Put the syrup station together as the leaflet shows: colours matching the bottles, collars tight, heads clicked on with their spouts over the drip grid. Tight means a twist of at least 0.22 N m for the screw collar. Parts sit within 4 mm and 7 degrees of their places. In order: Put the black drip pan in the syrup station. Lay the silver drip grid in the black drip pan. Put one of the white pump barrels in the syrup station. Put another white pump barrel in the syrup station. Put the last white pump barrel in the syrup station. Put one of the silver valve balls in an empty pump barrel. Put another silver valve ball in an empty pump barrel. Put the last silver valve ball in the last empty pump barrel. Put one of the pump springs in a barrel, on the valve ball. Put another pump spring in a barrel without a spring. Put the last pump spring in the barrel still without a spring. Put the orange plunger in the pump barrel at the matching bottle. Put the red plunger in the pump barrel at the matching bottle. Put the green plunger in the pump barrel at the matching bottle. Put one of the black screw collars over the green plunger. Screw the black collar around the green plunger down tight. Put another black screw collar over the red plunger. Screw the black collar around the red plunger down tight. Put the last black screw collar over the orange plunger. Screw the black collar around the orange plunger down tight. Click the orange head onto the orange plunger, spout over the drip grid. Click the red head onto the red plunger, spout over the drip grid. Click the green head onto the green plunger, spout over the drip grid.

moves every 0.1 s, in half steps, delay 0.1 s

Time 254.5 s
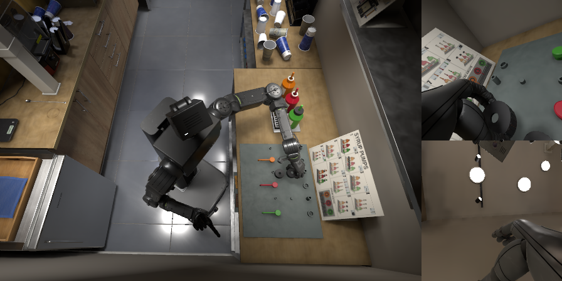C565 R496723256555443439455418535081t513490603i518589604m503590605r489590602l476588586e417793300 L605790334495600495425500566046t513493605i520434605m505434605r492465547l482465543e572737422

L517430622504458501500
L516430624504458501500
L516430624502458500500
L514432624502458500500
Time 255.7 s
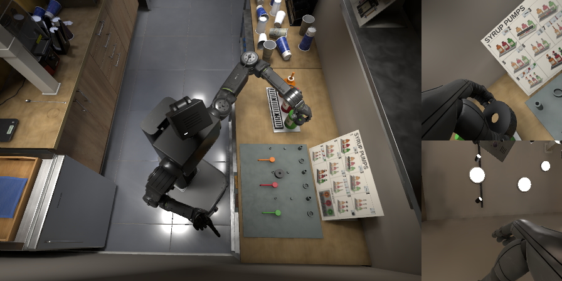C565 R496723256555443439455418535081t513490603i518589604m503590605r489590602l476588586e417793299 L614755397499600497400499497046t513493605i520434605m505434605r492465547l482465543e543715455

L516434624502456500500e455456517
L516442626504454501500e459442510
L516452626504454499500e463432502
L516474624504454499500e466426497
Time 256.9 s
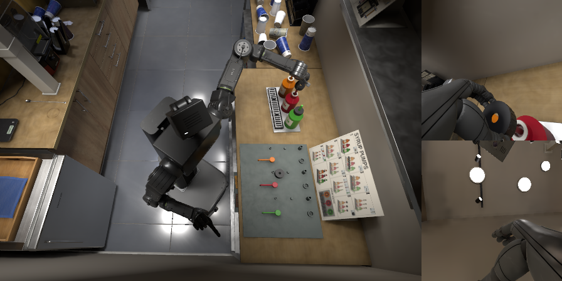C565 R496723256555443439455418535081t513490603i518589604m503590605r489590602l476588586e417793299 L622753451500600499425499434046t513493605i520434605m505434605r492465547l482465543e531698458

hold
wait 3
L497498497
hold
hold
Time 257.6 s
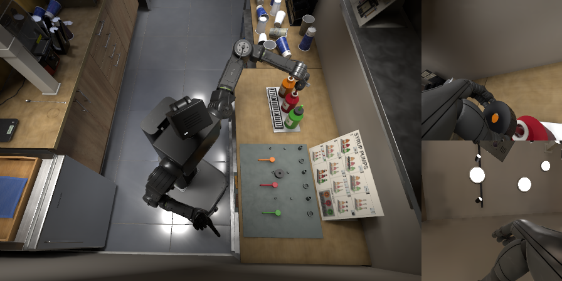C565 R496723256555443439455418535081t513490603i518589604m503590605r489590602l476588586e417793299 L622753451500600500426500433046t513493605i520434605m505434605r492465547l482465543e531699458

hold
L496502501492500498500t500480497r500499500
L496508501485500495500
L495516503485498495500
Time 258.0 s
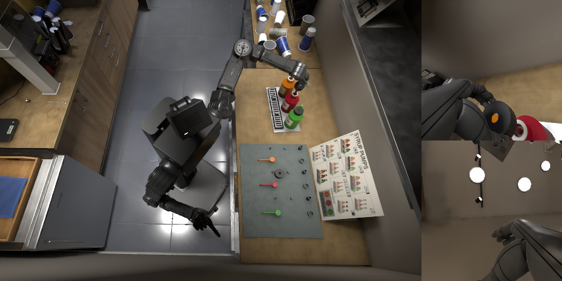C565 R496723256555443439455418535081t513490603i518589604m503590605r489590602l476588586e417793299 L621753450501600498425499433046t513493605i520434605m505434605r492465547l482465543e531699458

L496524501
L496532499496500499500
L497542497
L498554498
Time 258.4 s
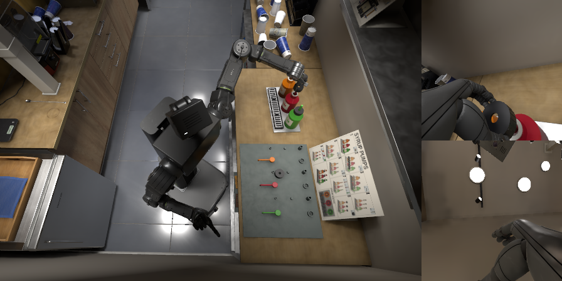C565 R496723256555443439455418535081t513490603i518589604m503590605r489590602l476588586e417793300 L621758451503600492426497433046t512492604i520434605m505434605r492464547l482465543e530699458

L498564500
L498562500
L496552499502500500500
L497532495509500504500
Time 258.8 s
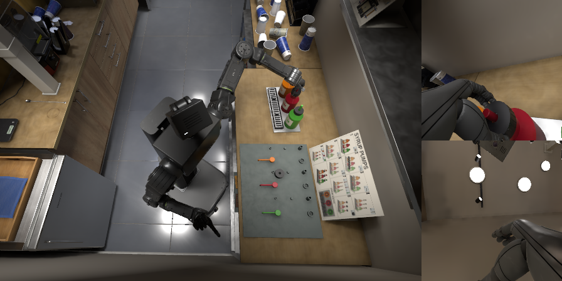C565 R496723256555443439455418535081t513490603i518589604m503590605r489590602l476588586e417793300 L621769451503600492426497433046t512492604i520434605m505434605r492464547l482465543e532701458

L497514493515506505500
L497502493513540505500
L495500493508576502500t502480498i498511499m500511498
L495500495504600501500
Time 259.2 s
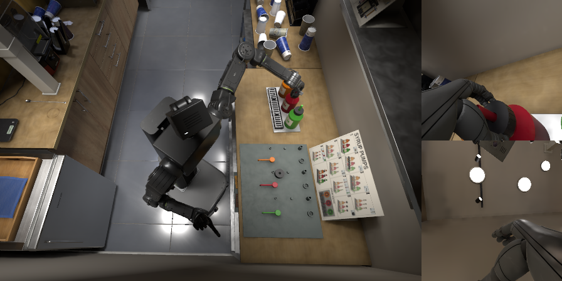C565 R496723256555443439455418535081t513490603i518589604m503590605r489590602l476588586e417793300 L621772451500600499418499442046t512492604i520433605m505433605r492464547l482465543e534702458

L495500497502604498500
L496500499500596498500t503482498i499513498m500513497e479520514
L496500501500588500500
L496500501500588500500
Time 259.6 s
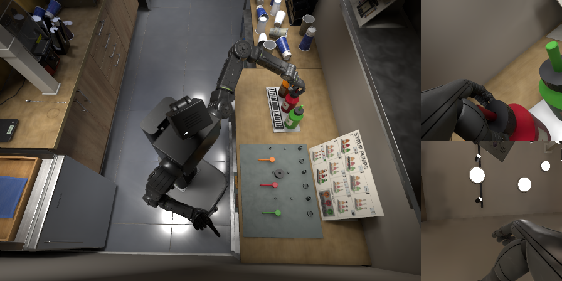C565 R496723256555443439455418535081t513490603i518589604m503590605r489590602l476588586e417793300 L621772450499600500400499497046t513491605i520432606m505432606r492464547l482465543e529700459

L496500499500594500500
L496502499500604500500
L496502499500614500500t499482498
L496502499500620500500
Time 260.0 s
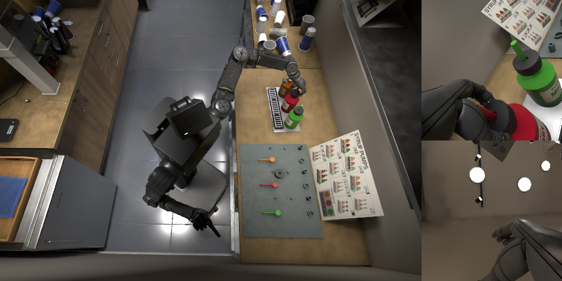C565 R496723255555443439455418535081t513490603i518589604m503590605r489590602l476588586e417793299 L621772450499600500414499551046t514491605i520432605m505432606r492464547l482465543e529711461

L496502499498616500500
L496500499498582500500
hold
L496500501500514500500
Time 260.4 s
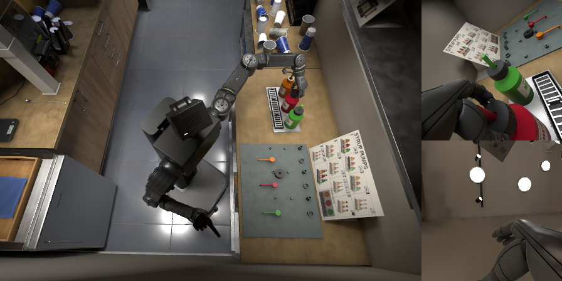C565 R496723255555443439455418535081t513490603i518589604m503590605r489590602l476588586e417793300 L621771450500600499458500591046t513491605i520433605m505433606r492464547l482465543e542719456

hold
hold
L493500503t500486498i499509499m500509498
L493500505500494500500t500495500i500503500m500503500
L493500505500462500500t500501500i500499500m500499500
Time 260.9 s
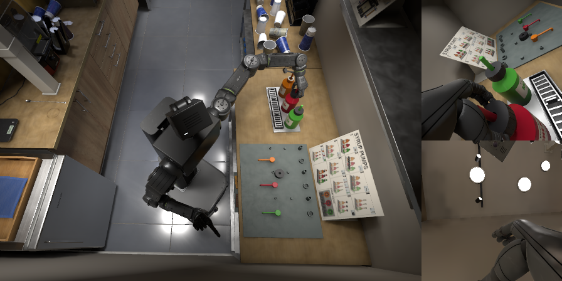C565 R496723255555443439455418535081t513490603i518589604m503590605r489590602l476588586e417793300 L621771450500600500461500592046t513491605i520433605m505433606r492464547l482465543e544719455

L493500505502424500500t501501500i500499500m500499500
L493498503500396500500t501502500i500499500m500499500
L493496503500386498500t501503500i499499500m500499500
L496494501498384498500t500506500i499495500m500495500r500501501l500500501
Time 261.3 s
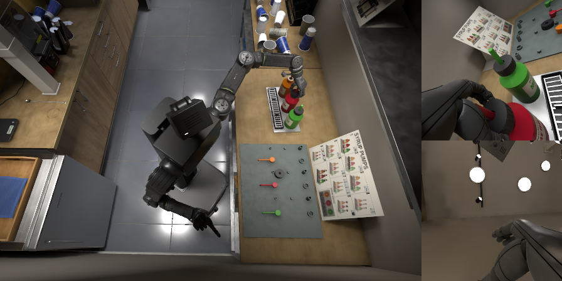C565 R496723256555443439455418535081t513490603i518589604m503590605r489590602l476588586e417793300 L621772450498600501431498573051t513493605i521429605m505429606r492464547l482465543e535716460

L496494501499390496500t500510500i499489500m500489499r500502503l500500502
L482492508499422496500t500511500i499486499m500485499r500501505l500501503
L470494516499466496500i500490499m500490499r500501504l501502505
L471496518500526498500i500497500m500497500
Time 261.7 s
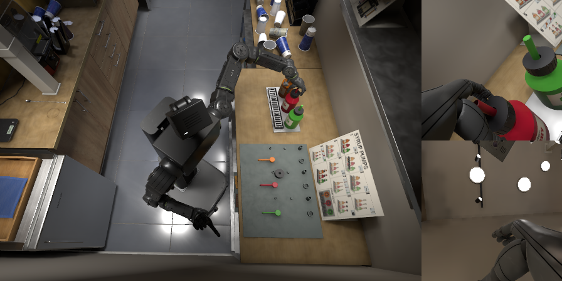C565 R496723256555443439455418535081t513490603i518589604m503590605r489590602l476588586e417793300 L620772451498600500402498517072t513503605i520418605m505418605r492466550l481465545e527704461

L481500514500572500500i500502501r500500502l500500502
L493500505500604502500m500502500r500500502l500500502
L495500497498616502500i501510503
L493500494498620500500i501513504r500500502
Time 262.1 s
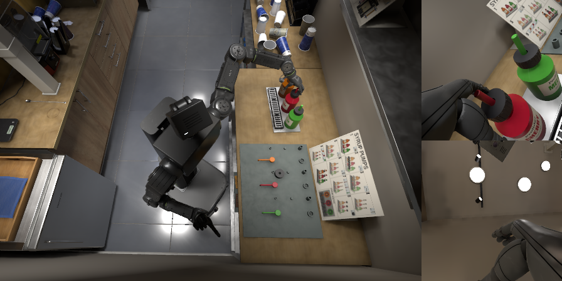C565 R496723256555443439455418535081t513490603i518589604m503590605r489590602l476588586e417793300 L617772454499600500414499552080t513506605i519407602m504412605r492466554l482467549e527714462

L493498494498614500500i501514504m502506501
L509498488500582500500i500513503m502507501
L525500481500538500500i500510502m501508501
L525500481500476500500m501507501
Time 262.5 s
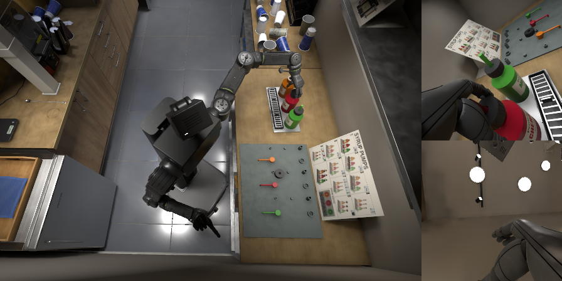C565 R496723255555443439455418535081t513490603i518589604m503590605r489590602l476588586e417793299 L617772453500600500455500589078t513506605i520417606m505413605r492466555l482467550e538719458

L513498486500426500500i500502500m500501500
L501496494500396500500i500496499m499498500
L494494499500386498500i500493499
L496494499500384498500m500498500
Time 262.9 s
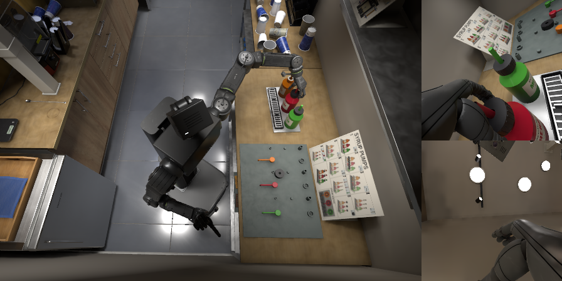C565 R496723256555443439455418535081t513490603i518589604m503590605r489590602l476588586e417793299 L621772451498600500431499573073t513506605i520422606m506418605r492466555l482467550e535717460

L494494499501390496500m500499500e460426504
L485494505499422496500
L470494514499466496500
L471496518498526498500
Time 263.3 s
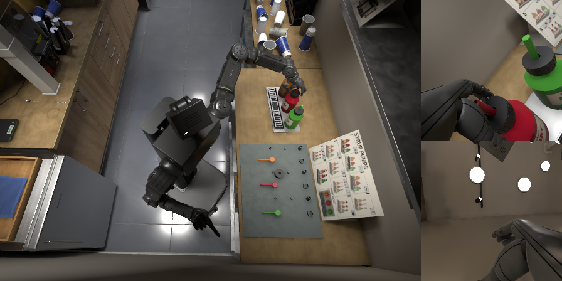C565 R496723256555443439455418535081t513490603i518589604m503590605r489590602l476588586e417793300 L620772451498600500402498517077t513506605i520416606m505416606r492466555l482467550e527706461

L481498514500572500500
L490500506500604500500i499504501
L494500499498616500500i499508502
L493498496498620500500i500511503
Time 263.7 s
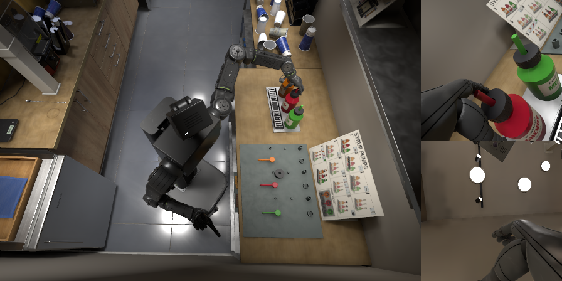C565 R496723256555443439455418535081t513490603i518589604m503590605r489590602l476588586e417793299 L617772454499600500410499544080t513506605i520407603m504413605r492466555l482467550e525712463

L495498495498614500500i500513504m502505501
L509498488500582500500i500512503m502507501
L523498478500538500500i499510502m502508500
L523498480500476500500m501507500
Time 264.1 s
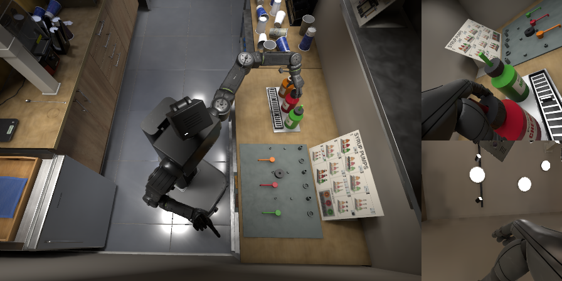C565 R496723255555443439455418535081t513490603i518589604m503590605r489590602l476588586e417793299 L617772453500600500455500589079t513506605i520416606m505413605r492466555l482467550e538720458

L513498486500428500500m500501500
L501496496500396500500i500496499m499498500
L496494499500386498500i501494499
L497494497501382496500i501494499
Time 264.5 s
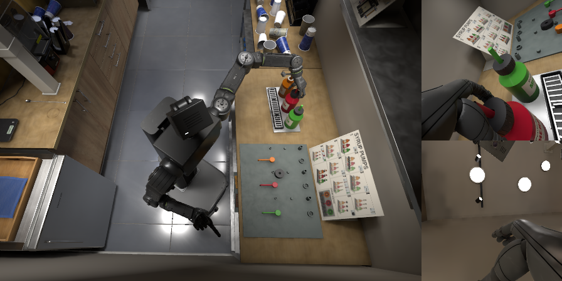C565 R496723256555443439455418535081t513490603i518589604m503590605r489590602l476588586e417793299 L621773451498600500432498573074t513506605i519422606m506417605r492466555l482467550e534718460

L497494497499390496500m500499500e462434506
L485494505497424495500
L470494516497468495500
L471496520500526498500
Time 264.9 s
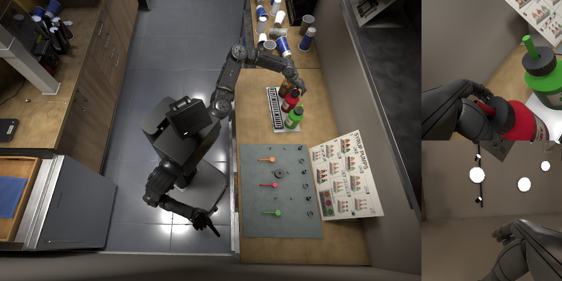C565 R495723256555443439455418535081t513490603i518589604m503590605r489590602l476588586e417793300 L620772451498600500402499517078t513506605i520416605m505416605r492466555l482467550e526708462

L481500514500572500500
L491500504500602502500i499504501
L495500497498616500500i499508503
L493498496500620500500i500511504m501504501
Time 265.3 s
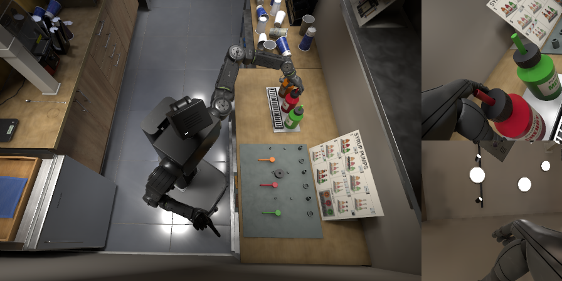C565 R496723256555443439455418535081t513490603i518589604m503590605r489590602l476588586e417793300 L617772454499600500410499544080t513506605i520408603m505413605r492466555l482467550e525714463

L495498495500614500500i500512504
L509498488500582500500i500512503m501508501
L525500479498538500500i499510502m501509501
L525500481500476500500i499507501m501507501
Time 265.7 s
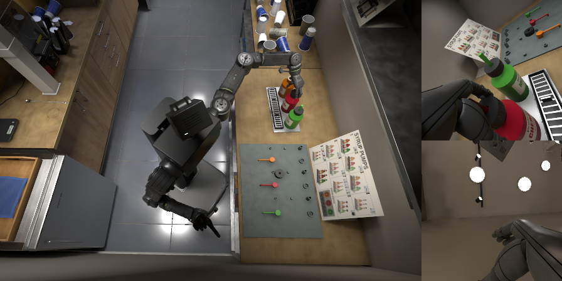C565 R496723255555443439455418535081t513490603i518589604m503590605r489590602l476588586e417793299 L617772453500600500455500589079t513506605i520416606m505413605r492466555l482467550e538720458

L513498486500428500500i499503500m500501500
L499496496500396500500i500496499m500498500
L494494499500386498500i501493499m500497500
L496494499500382498500m500498500e439448519
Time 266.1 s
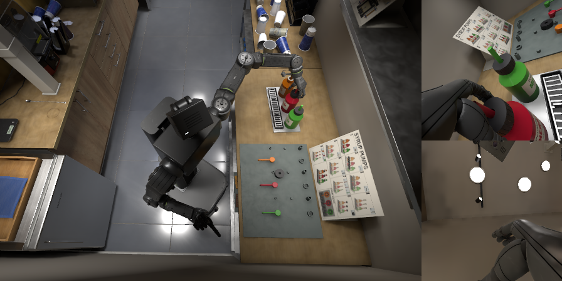C565 R496723256555443439455418535081t513490603i518589604m503590605r489590602l476588586e417793300 L621773451498600500432499573074t513506605i519422606m505418606r492466555l482467550e534719460

L497492497499390496500
L485492505499422496500
L470494514499468496500
L471498518500526498500
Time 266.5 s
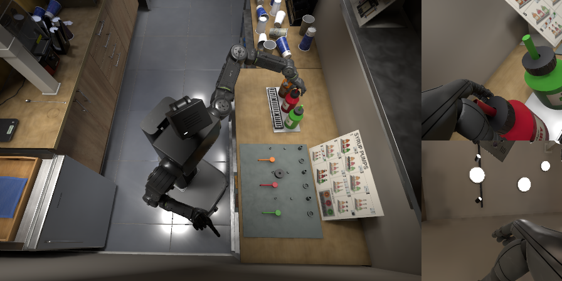C565 R496723256555443439455418535081t513490603i518589604m503590605r489590602l476588586e417793300 L619772452499600500401499515078t513506605i520416606m506416606r492466555l482467550e524708462

L481500514500572500500
L490500506500604500500
L494500499498616500500i500509502
L493498496498620500500i500512503
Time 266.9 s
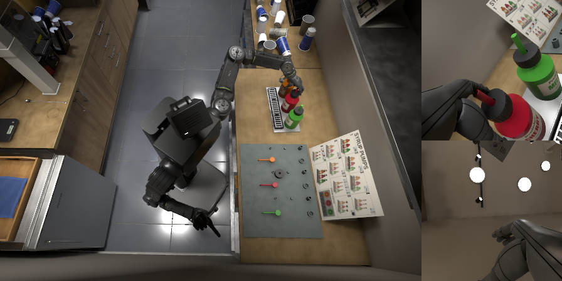C565 R496723256555443439455418535081t513490603i518589604m503590605r489590602l476588586e417793300 L617772454499600500410499544080t513506605i520407603m505412605r492466555l482467550e524714463

L492498498498614500500i500513503m501506500
L492496500498582500500i499511503m501508501
Li499509502m501509501
Lm501509501
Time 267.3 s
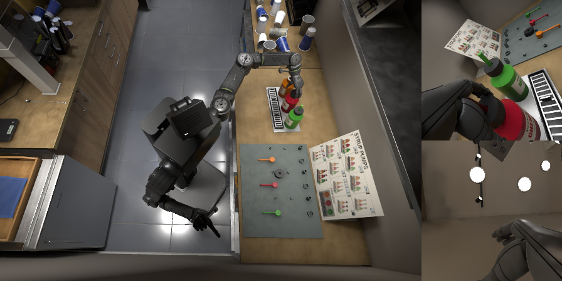C565 R496723255555443439455418535081t513490603i518589604m503590605r489590602l476588586e417793300 L617772453500600499455500589080t513506605i520416605m505411604r492466555l482467550e537721458

Lm500510501
Li499504501
Li499503501m500510500
L500498502m500511500
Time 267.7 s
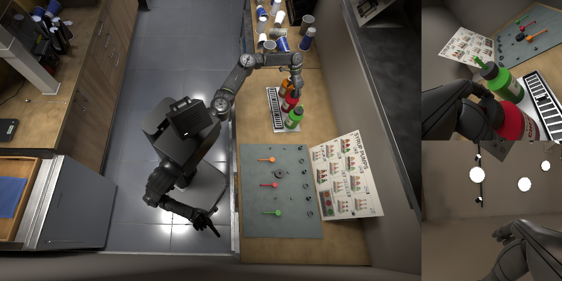C565 R496723255555443439455418535081t513490603i518589604m503590605r489590602l476588586e417793300 L616772453499600499460500592078t513506605i520419606m506412605r492466555l482467550e539721458

L514496491i499502500
L527496479500494498500i499501500m500511500
L527494481500462498500i499500500
L515496487500424500500i500497500
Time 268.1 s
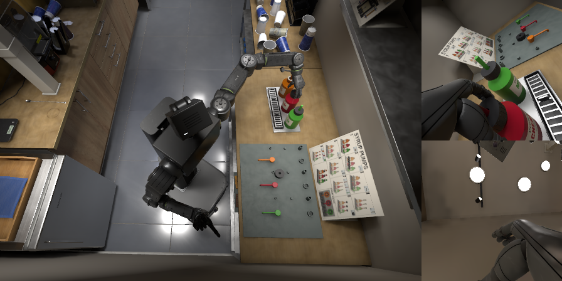C565 R496723256555443439455418535081t513490603i518589604m503590605r489590602l476588586e417793300 L618772452499600499460500592074t513506605i520420606m506419605r492466555l482467550e541721457

L501494494500396500500i500496500m499496501
L495494497500386498500m499493500e421468532
L495492497501384496500i500499499m500493500
L497494497499392496500
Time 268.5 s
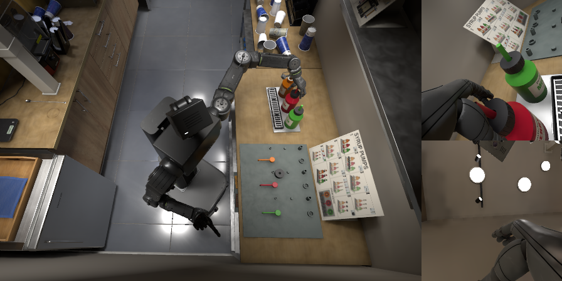C565 R496723256555443439455418535081t513490603i518589604m503590605r489590602l476588586e417793300 L621772451498600500420498559076t513506605i519416606m505420606r492466555l482467550e531718461

L485494505499424496500
L472496516499468496500m500499500
L471498520500526500500
L481500514500572502500
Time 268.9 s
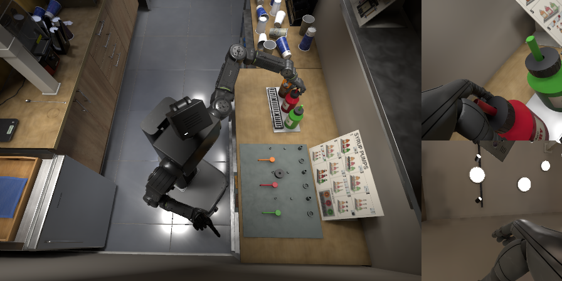C565 R496723255555443439455418535081t513490603i518589604m503590605r489590602l476588586e417794300 L619772452499600500401499514077t513506605i520418606m506416605r492466555l482467550e524709462

L488500508500602502500i500502500
L492500500498616500500i501506501
L490498498498620500500i501508501
L493498496498614500500i501510501m501504501
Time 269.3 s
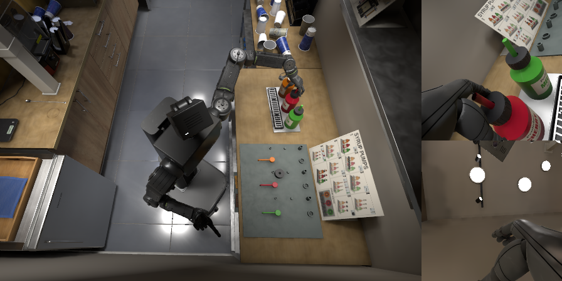C565 R496723256555443439455418535081t513490603i518589604m503590605r489590602l476588586e417794299 L617772453499600500419499559080t513506605i520409603m505412605r492466555l482467550e527717462

L509498488498582500500m501506501
L525498479498538500500m501508501
L525498479500476500500m500507501
L513498486502428500500i499498501m500501500
